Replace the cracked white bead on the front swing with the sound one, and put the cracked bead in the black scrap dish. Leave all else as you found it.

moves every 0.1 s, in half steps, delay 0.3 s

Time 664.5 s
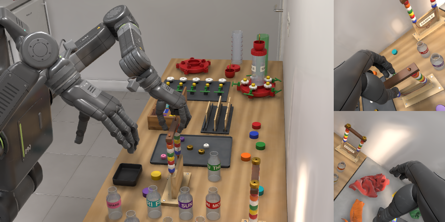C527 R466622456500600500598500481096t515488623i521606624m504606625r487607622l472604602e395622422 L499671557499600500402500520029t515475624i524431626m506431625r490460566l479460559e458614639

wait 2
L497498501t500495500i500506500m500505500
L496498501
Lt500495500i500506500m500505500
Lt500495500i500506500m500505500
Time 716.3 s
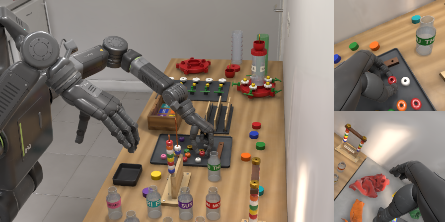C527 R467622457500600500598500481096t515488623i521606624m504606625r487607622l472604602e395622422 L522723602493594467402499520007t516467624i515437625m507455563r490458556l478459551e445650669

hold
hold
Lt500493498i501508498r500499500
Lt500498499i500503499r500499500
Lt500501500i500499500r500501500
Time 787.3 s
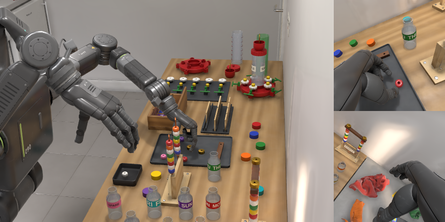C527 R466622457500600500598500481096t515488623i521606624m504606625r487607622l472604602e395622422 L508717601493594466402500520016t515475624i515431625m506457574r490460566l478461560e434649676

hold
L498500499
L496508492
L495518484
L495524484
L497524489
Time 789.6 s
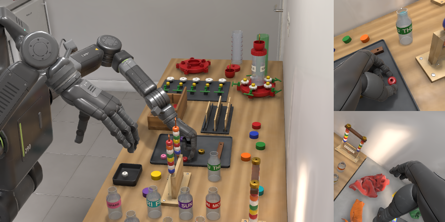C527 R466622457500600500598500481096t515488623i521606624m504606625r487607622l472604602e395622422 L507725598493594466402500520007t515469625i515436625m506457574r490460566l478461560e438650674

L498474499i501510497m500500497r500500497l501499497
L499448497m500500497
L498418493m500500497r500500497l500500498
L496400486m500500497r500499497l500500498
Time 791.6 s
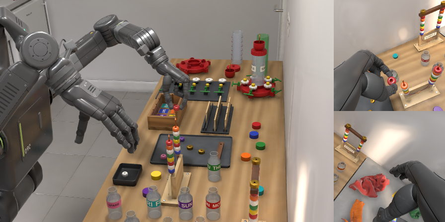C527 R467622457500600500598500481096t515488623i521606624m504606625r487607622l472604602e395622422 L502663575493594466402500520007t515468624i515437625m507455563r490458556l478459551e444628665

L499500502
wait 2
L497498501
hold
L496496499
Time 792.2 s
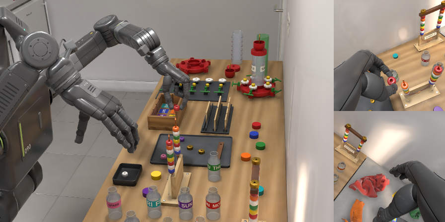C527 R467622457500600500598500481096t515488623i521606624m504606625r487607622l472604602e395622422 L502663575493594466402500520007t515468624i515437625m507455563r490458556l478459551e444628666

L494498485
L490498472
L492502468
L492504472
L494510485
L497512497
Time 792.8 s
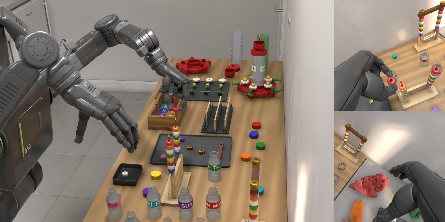C527 R466622457500600500598500481096t515488623i521606624m504606625r487607622l472604602e395622422 L502663573493594466402500520007t515468624i515437625m507455563r490458556l478459551e445628664

L497516501
L497516501
L499516502e497498501
L499516502e497498501
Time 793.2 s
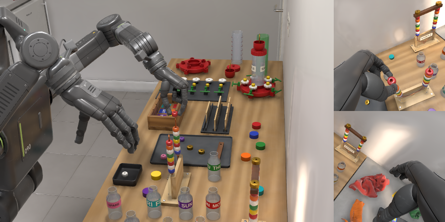C527 R467622456500600500598500481096t515488623i521606624m504606625r487607622l472604602e395622422 L501665569493594467402500520007t515468624i515437625m507455563r490458556l478459551e447627662

L499522504
L498530506
L500528506
L501520504
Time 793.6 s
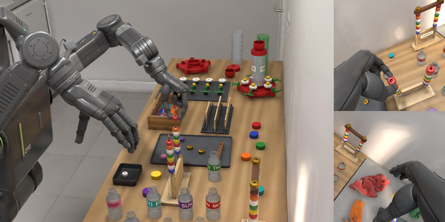C527 R467622457500600500598500480096t515488623i521606624m504606625r487607622l472604602e395622422 L501668569493594466402500520007t515467624i515437625m507455563r490458556l478459551e447627662

hold
L497502501
hold
hold
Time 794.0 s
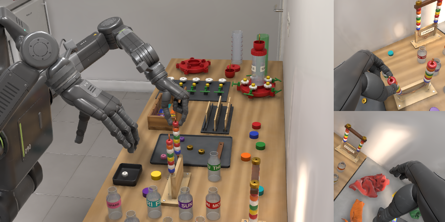C527 R467622457500600500598500481096t515488623i521606624m504606625r487607622l472604602e395622422 L501674570493594466402500520007t515468624i515437625m507455563r490458556l478459551e447630663

hold
Lt501495499i501505499
Lt500501500i500501500
Li500499500
Lt500501500i500498500
Lt500502500i500498500
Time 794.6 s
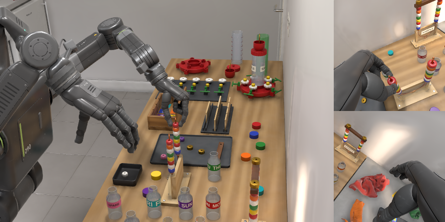C527 R467622457500600500598500481096t515488623i521606624m504606625r487607622l472604602e395622422 L501675570493594466402500520007t515468624i515436625m507455563r490458556l478459551e447630663

Lt500503500i500497500
Lt500504500i500497500r500500501
Lt500504500i500498500m500501505r500502503l501502503
Lm500501506r500502506l501502506
Lt500502500m500500506r500501504
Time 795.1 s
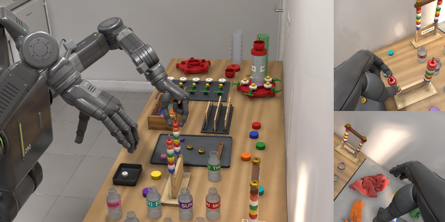C527 R467622457500600500598500481096t515488623i521606624m504606625r487607622l472604602e395622422 L501675570493594466402500520012t515471624i515434625m507455563r490458556l478459551e447630663

L499496508m500499504r500500502l500500502
L503492524m500500502r500500502l500500502
L506488540m500500502
L509486549m500500502r500500502
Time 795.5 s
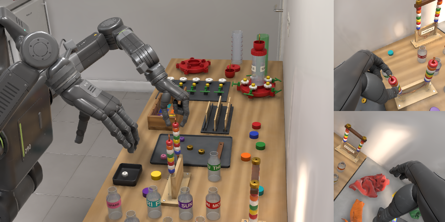C527 R467622457500600500598500481096t515488623i521606624m504606625r487607622l472604602e395622422 L501675570493594466402500520016t515475624i515431625m507456569r490459561l479461556e447630663

L509486549r500500502l501500502
L508488540m500500502r500500502
L503492524r500500502
hold
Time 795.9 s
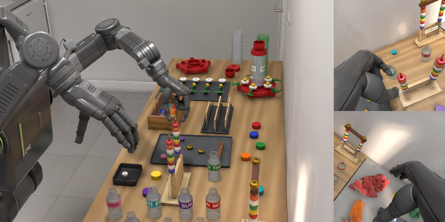C527 R467622457500600500598500481096t515488623i521606624m504606625r487607622l472604602e395622422 L502673576493594466402500520017t515475624i515431625m507455571r490459563l478461558e443632667

Lm500501501
hold
hold
hold
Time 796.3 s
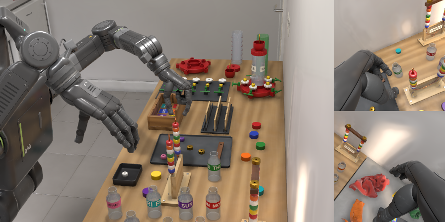C527 R466622457500600500598500481096t515488623i521606624m504606625r487607622l472604602e395622422 L503671582493594466402500520017t515475624i515431625m507456573r490459566l479461560e440634670

Lt500504501i500494502m499500505
Lt500515502i500482502m499496521
Lt500527501i503475501m497475543
Lt500531498i506472498m497447544
Lt500523496i506480497m500448527
Li506489497m503462507
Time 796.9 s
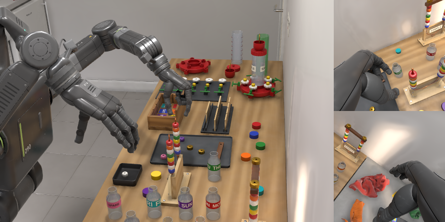C527 R466622457500600500598500481096t515488623i521606624m504606625r487607622l472604602e395622422 L503671582493594466402500520025t515480626i515424627m506457582r490459566l479461560e440634670

Lm503483500
hold
L501500503t500493501i501501500m501503500
L511510510504500499500t500487502i500506500m500510500
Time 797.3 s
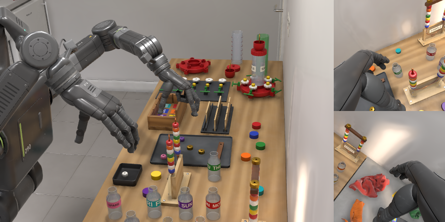C527 R466622457500600500598500481096t515488623i521606624m504606625r487607622l472604602e395622422 L503672582493594466402500520094t515510624i521396625m504405626r490459566l479461560e440634670

L524524518507500498500t500484501i500509500m500512500
L541542528511500497500t500487500i500507499m500512500
L555556537516502495500t500489500i500508499m500512500e516506489
L564566542518502495500t500488500i500510500m500512500e519506487
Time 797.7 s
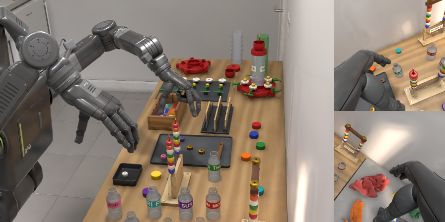C527 R466622457500600500598500481096t515488623i521606624m504606625r487607622l472604602e395622422 L504672582493594466402500520095t515508624i524400626m507397625r490459566l479461560e440634670

L566568543519502494500t500485500i500511500m500512500e522506484
L566568543520502496500i500511500m500512500
L565566544521502494500t500491500i500511500m500512500
L564566544519500494500t500498500i500511500m500505500
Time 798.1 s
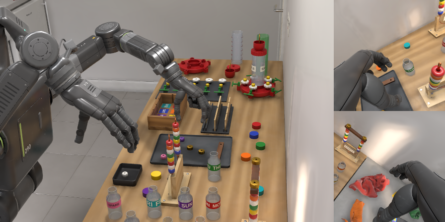C527 R466622457500600500598500481096t515488623i521606624m504606625r487607622l472604602e395622422 L513681589495597476402500521064t515491624i524411625m506413625r490459566l479461560e443636668

L562568541519500494500t500498500i500506500m500504500
L553572536516500495500t500500499i500501500
L539576528512502495500t500495499i500502499m500505499r500500499l500500499e527518475
L522566516t500501500i500501500m500501500r500501500l500501500e521518482
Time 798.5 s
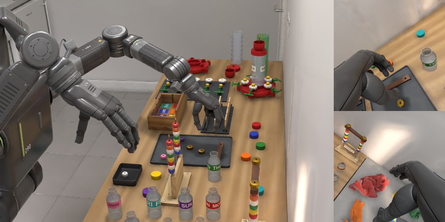C527 R467622457500600500598500480096t515488623i521606624m504606625r487607622l472604602e395622422 L527696598497599489402500522036t515478624i524425626m506428626r490459566l479461560e449638664

L508550507503500499500t500497500i500503499m500502499l500500499
L499528502t500501501i500501500m500499500r500500501l500500501
L498506499t500499500m500501500
Lm500499500
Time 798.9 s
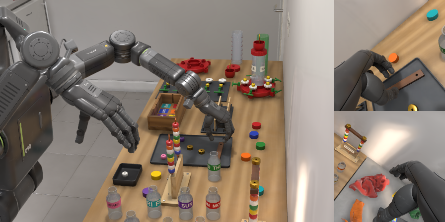C527 R467622457500600500598500480096t515488623i521606624m504606625r487607622l472604602e395622422 L538713606500600500403500523029t515475624i524431625m506432625r490460565l479461559e455642659

Lm500499500
hold
hold
hold
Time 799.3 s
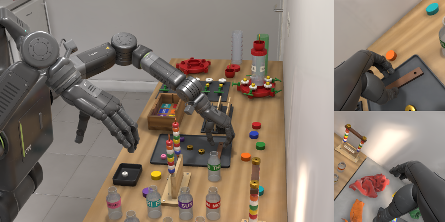C527 R466622457500600500598500481096t515488623i521606624m504606625r487607622l472604602e395622422 L538717606500600500403500523028t515475624i524432625m506432625r490460566l478461560e455644659

hold
L498496499
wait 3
L498510499
L498522499
L497528501
L497524501
L497522501
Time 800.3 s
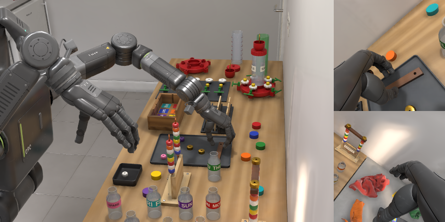C527 R467622457500600500598500481096t515488623i521606624m504606625r487607622l472604602e395622422 L538717606500600500403500523028t515475624i524432625m506431625r490460566l478461560e456644658

L498518499
L498510499
L498502499
hold
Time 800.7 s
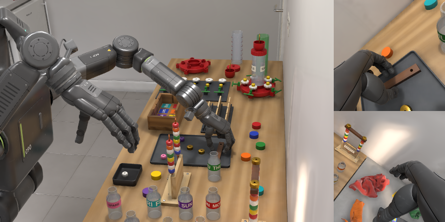C527 R467622457500600500598500481096t515488623i521606624m504606625r487607622l472604602e395622422 L538723606500600500403500523028t515475624i524432625m506431625r490460566l478461560e456647658

L498498499500502500500
hold
hold
hold
Lt500496500i500504500m500504500
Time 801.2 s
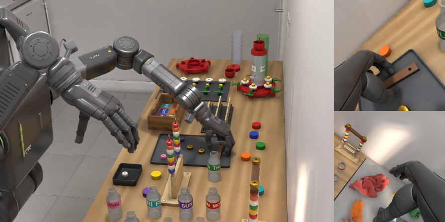C527 R467622457500600500598500481096t515488623i521606624m504606625r487607622l472604602e395622422 L538725606500600500403500523028t515475624i524432625m506431625r490460566l478461560e457647658

hold
Li500504500m500504500
Lt500497500i500504500m500504500
Lt500497500i500504500m500504500
Li500504500m500504500
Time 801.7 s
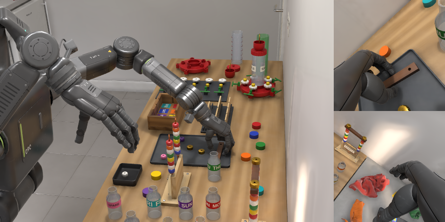C527 R467622457500600500598500481096t515488623i521606624m504606625r487607622l472604602e395622422 L538725606500600500403500524023t515472624i524434625m506434625r490460566l478461560e457647658

Lt500499500i500505500m500505500
Li500501500m500501500
Lt501493498i499502499m500502499r500500498l501500498
Lt501486496i499504498m500503498r500500497l501500497
